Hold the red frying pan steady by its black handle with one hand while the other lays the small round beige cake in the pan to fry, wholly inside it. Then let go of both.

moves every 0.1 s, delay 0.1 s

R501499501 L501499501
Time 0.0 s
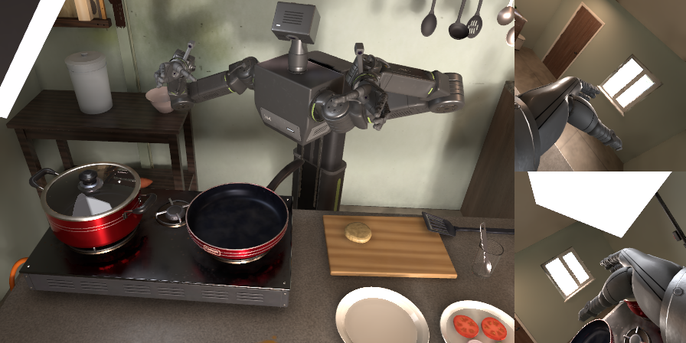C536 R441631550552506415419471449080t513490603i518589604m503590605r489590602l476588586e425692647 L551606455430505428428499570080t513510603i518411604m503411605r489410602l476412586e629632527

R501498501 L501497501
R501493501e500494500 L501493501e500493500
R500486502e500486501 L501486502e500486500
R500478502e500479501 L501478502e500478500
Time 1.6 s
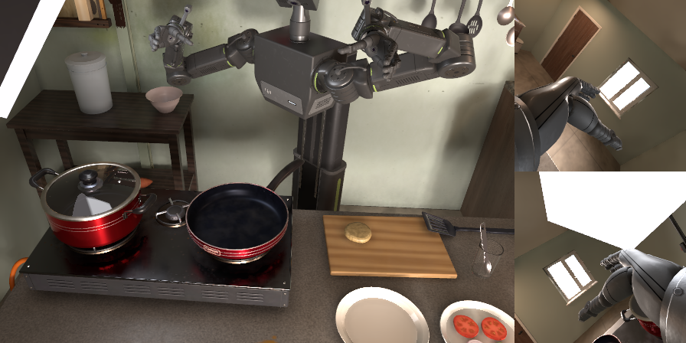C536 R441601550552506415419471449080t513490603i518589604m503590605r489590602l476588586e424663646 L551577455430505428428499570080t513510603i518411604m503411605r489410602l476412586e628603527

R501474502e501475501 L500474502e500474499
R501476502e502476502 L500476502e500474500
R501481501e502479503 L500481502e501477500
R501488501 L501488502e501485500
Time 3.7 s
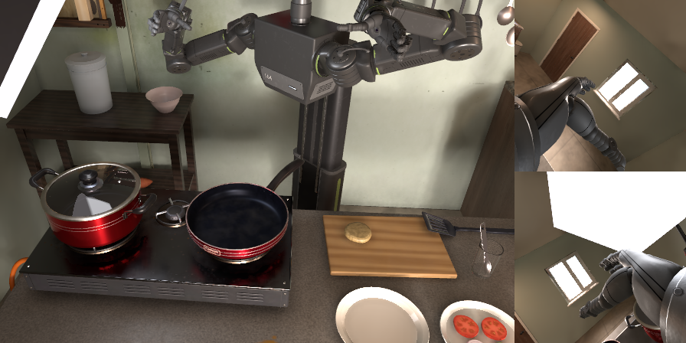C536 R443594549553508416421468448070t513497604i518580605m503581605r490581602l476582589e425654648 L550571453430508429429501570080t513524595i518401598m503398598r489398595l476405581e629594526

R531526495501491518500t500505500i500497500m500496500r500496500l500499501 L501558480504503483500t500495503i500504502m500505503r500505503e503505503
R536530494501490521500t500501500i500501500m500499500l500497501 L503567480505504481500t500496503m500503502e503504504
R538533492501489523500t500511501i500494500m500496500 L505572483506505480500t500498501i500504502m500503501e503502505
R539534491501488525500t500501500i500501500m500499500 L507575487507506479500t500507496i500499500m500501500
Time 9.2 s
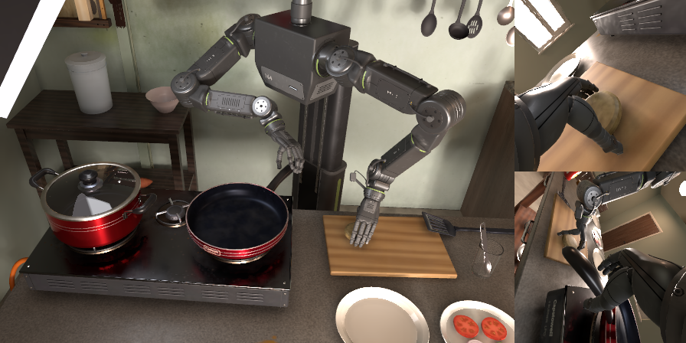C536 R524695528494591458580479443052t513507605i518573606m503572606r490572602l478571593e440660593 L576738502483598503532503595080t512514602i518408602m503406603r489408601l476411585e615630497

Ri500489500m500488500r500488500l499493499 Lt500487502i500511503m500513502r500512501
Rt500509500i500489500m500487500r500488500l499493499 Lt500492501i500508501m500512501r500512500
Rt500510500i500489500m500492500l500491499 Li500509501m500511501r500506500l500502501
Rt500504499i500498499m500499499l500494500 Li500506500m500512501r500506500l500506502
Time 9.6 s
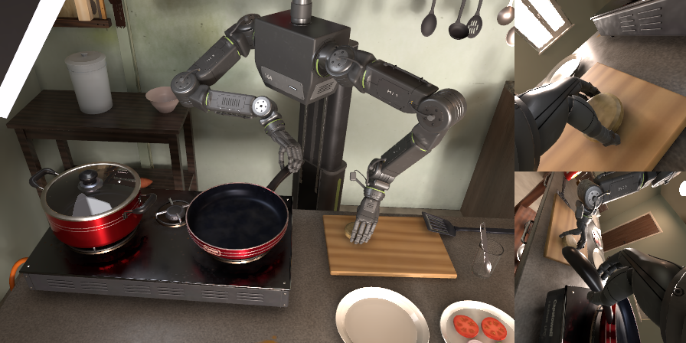C536 R524695528494591458580479443027t513519605i518559606m503558606r490558602l477560592e440660593 L576737502483599503532503595074t513505604i518419605m504416604r489421602l477420589e615630498

Rt501507498i500497499m500500499r500497500 Li500506500m500507501r500505500l500505502
Rt501511497i500496499m500499499l500499500 Lt500495501i500505500
Ri500495499 Lt500492500m500506500
Rt500511498i500493499m500496499r500498500l500498500
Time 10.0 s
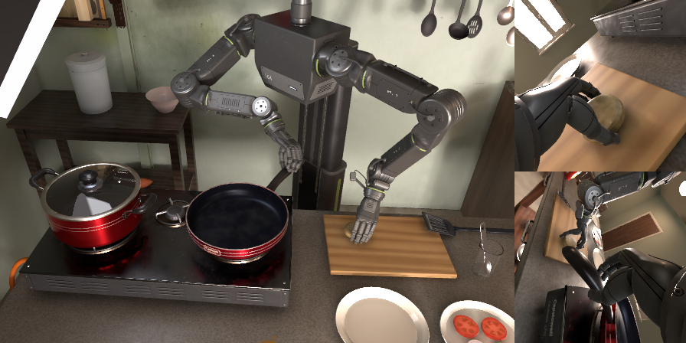C536 R524695528494591458580479443025t513521604i518560605m503558605r490555602l477557592e440660593 L576737502483599502532503595069t513504604i518424605m504419605r489424602l477424591e615630498

Ri500492499l500498500 Li500503500
Rr500498500 Lt499498500m499506500
Rm500496499 Lt499493501i500504500m499502501r500505500l500503500
Rt500511497 Lt499488501i500506501m500503501
Lt500483500i500508500m500504500l500503500
L501501502t500484500m500504500
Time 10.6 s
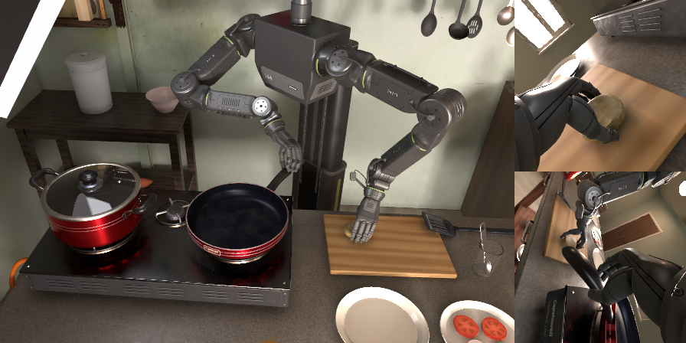C536 R524695528494591458580479443025t513521604i518559606m503557605r490553602l477555592e440660593 L576737502483599503532503595062t513499604i518426605m504423605r489426602l477427591e615630498

hold
L500497501t499485500i500507500m500504501r500505500l500502500
L500492501t499488500i500506500r500506500l500503500
Re499499499 L500484501t499492500i500505500e506485505
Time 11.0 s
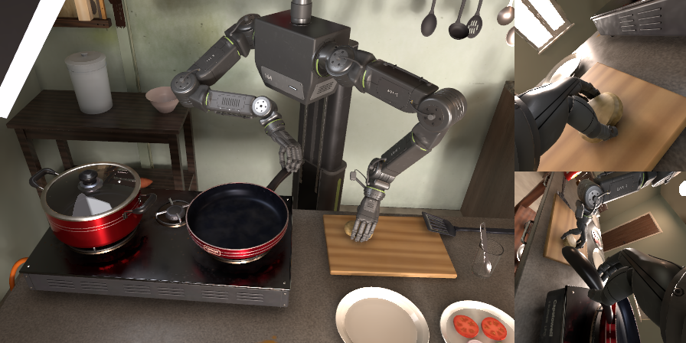C536 R524695528494591458580479443025t513521604i518559606m503557605r490553602l477555592e440660593 L576737502483599503532502595051t514492605i518429605m504427605r489428602l477429591e616629498

L500478501t499500500i500501500m499500500r501506500l500503500
L500473502
L500473501
L500480502
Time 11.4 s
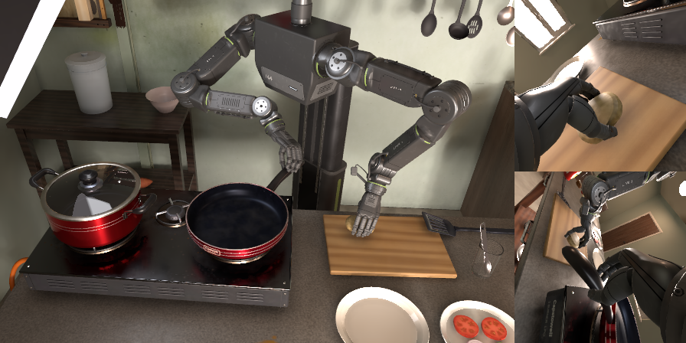C536 R524695528494591458580479443025t513521604i518559606m503557605r490553602l477555592e440660593 L576730502483599503532502595055t513496605i518428605m503428605r489431602l477432591e619621501

hold
Lt499494500i500503500m501501500
hold
L500499501
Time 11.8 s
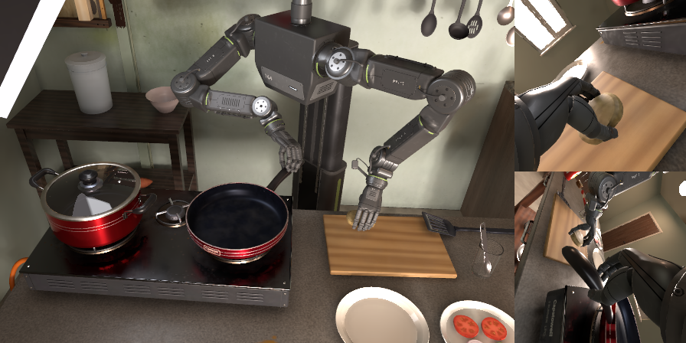C536 R524695528494591458580479443025t513521604i518559606m503557605r490553602l477555592e440660593 L576726502483599503532503595055t513496605i518429605m504428605r489431602l477432591e620619502

hold
L498495501
L495488500t499495500
L492477497498500501500
L489467493497501503500i500502500
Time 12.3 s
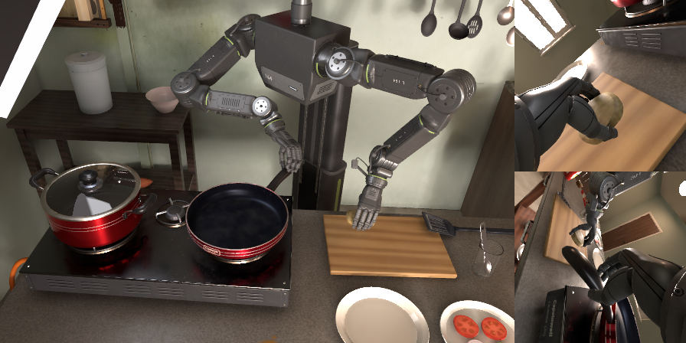C536 R524695528494591458580479443025t513521604i518559606m503557605r490553602l477555592e440660593 L575724502483599503532503595055t513496604i518429605m504428605r489431602l477432591e621616503

L489457487494502505500
L491450479492503507500t500495500e513459531
L493446471490503508500e513458537
L492444466488504509500
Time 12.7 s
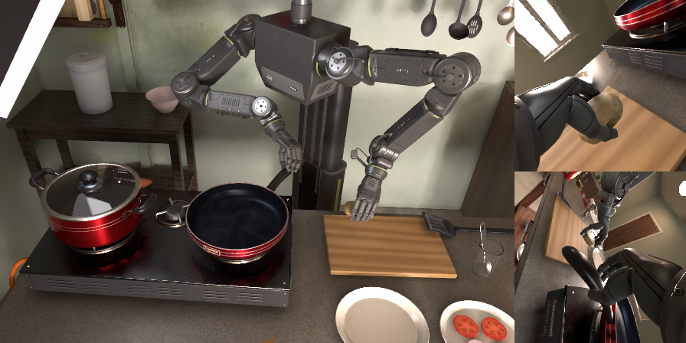C536 R524695528494591458580479443025t513521604i518559606m503557605r490553602l477555592e440660593 L572710496478597497534511593055t513497604i518429605m504428605r489431602l477432591e625603512

L487445463487504509500
L479448461487505509500
L469454461489505507500
L459461463491506505500
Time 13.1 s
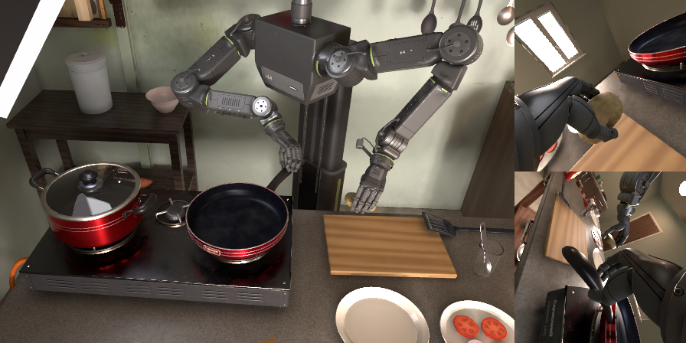C536 R524695528494591458580479443025t513521604i518559606m503557605r490553602l477555592e440660593 L566692483468594485537527589056t513497604i518429605m504428605r489431602l477432591e627594522

L448469469493506503500
L440477475495507501500e481506465
L434484483497507500500
L431491491498507499500
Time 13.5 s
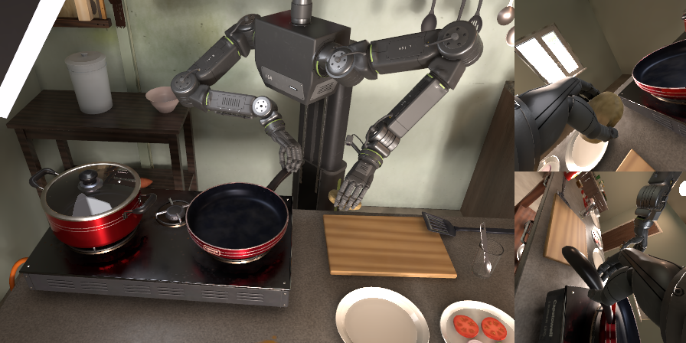C536 R524695528494591458580479443025t513521604i518559606m503557605r490553602l477555592e440660593 L546681471464591481544534583056t513497604i518429605m504428605r489431602l477432591e622595513

L429495500498506499500
L429499508498506498500
L430500516499507498500
L431501521500508497500
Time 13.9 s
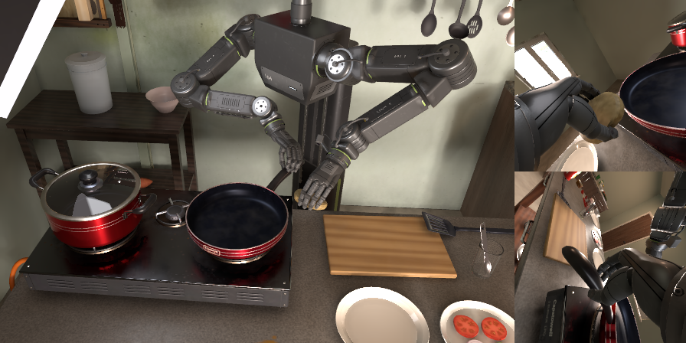C536 R524695528494591458580479443025t513521604i518559606m503557605r490553602l477555592e440660593 L525680471464592482550535580056t513497604i518429605m504428605r489431602l477432591e614609498

L432502522503508495500
L433504521507509492500
L436509518511510489500
Rt499511498i499492498 L441517513513510488500e440573486
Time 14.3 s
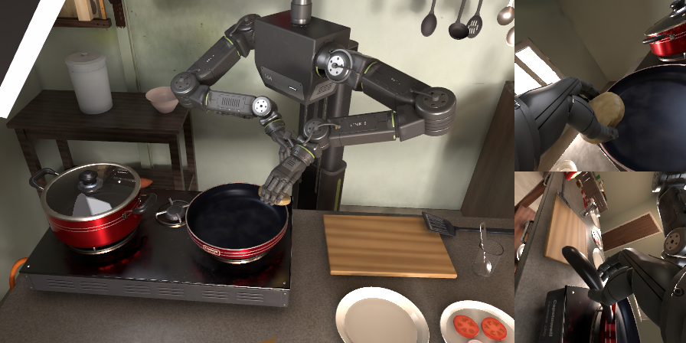C536 R524695528494591458580479443025t513521604i518559606m503557605r490553602l477555592e440660593 L503682477469595489559528576056t513497604i518429605m504428605r489431602l477432591e603640490

L451525508513509488500
L463533504511506490500
L475536502508504493500
L485537501506502495500
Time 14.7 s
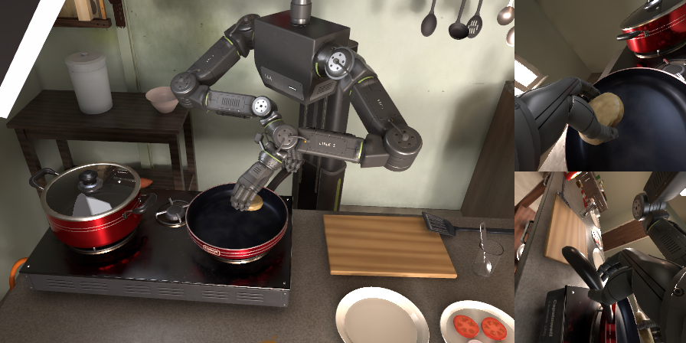C536 R524695528494591458580479443025t513521605i517559605m503557605r490553602l477555592e441660593 L487692480483598507568507573056t514497604i518429605m504428605r489431602l477432591e586655488

L492534500
L497529501
L499524501
L501518502500500500500
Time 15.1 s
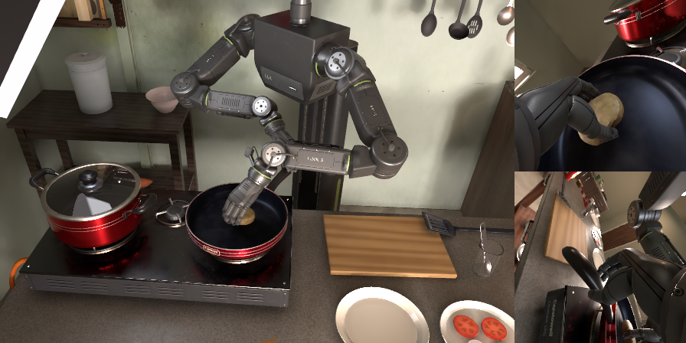C536 R524695528494591458580479443025t513520605i517559605m503557605r490553602l477555592e441660593 L485702479486598510569503572056t514497604i518429605m504428605r489431602l477432591e583660490

L500512502
L501506502
hold
hold
